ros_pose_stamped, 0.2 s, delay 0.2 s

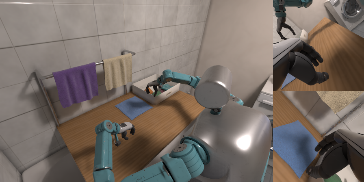R 621 -131 177, 7 1 -100, 99 14 7, 45, tips 15 17 124, 22 76 125, 4 77 125. L 462 230 102, 2 -24 -97, -8 97 -24, 28, tips 15 -25 124, 21 -68 125, 4 -69 125. Base. Camera 4 574 762, 64 -57 -51, -67 -74 -1
right_pose: {position: {x: 0.6207, y: -0.1310, z: 0.1773}, orientation: {x: 0.653, y: 0.756, z: 0.027, w: 0.024}}
right_gripper: {position: 0.0447}
right_thumb: {thumb_x: 0.0153, thumb_y: 0.0167, thumb_z: 0.1243}
right_index: {index_x: 0.0216, index_y: 0.0762, index_z: 0.1252}
right_middle: {middle_x: 0.0039, middle_y: 0.0767, middle_z: 0.1254}
left_pose: {position: {x: 0.4623, y: 0.2301, z: 0.1019}, orientation: {x: -0.039, y: 0.992, z: -0.122, w: 0.006}}
left_gripper: {position: 0.0284}
left_thumb: {thumb_x: 0.0149, thumb_y: -0.0252, thumb_z: 0.1244}
left_index: {index_x: 0.0212, index_y: -0.0684, index_z: 0.1254}
left_middle: {middle_x: 0.0040, middle_y: -0.0689, middle_z: 0.1249}
base: {forward: 0.0000, left: 0.0000, turn_left: 0.000}

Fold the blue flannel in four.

right_pose: {position: {x: 0.6245, y: -0.1310, z: 0.1713}, orientation: {x: 0.653, y: 0.756, z: 0.027, w: 0.024}}
right_gripper: {position: 0.0477}
right_thumb: {thumb_x: 0.0153, thumb_y: 0.0157, thumb_z: 0.1243}
right_index: {index_x: 0.0216, index_y: 0.0782, index_z: 0.1252}
right_middle: {middle_x: 0.0039, middle_y: 0.0786, middle_z: 0.1254}
left_pose: {position: {x: 0.4747, y: 0.2183, z: 0.1021}, orientation: {x: -0.069, y: 0.991, z: -0.113, w: 0.009}}
left_gripper: {position: 0.0451}
left_thumb: {thumb_x: 0.0149, thumb_y: -0.0152, thumb_z: 0.1243}
left_index: {index_x: 0.0212, index_y: -0.0784, index_z: 0.1254}
left_middle: {middle_x: 0.0040, middle_y: -0.0789, middle_z: 0.1249}
base: {forward: 0.0000, left: 0.0004, turn_left: 0.000}
